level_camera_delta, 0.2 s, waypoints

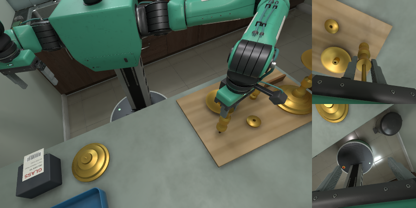R -476 375 409, 0 100 0, -100 0 -3, 110. L 172 470 296, -1 100 1, -83 0 -56, 31. Camera 642, -11 80 59, 99 13 0

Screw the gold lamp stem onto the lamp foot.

R499500500500500501500 L477454496499500498469
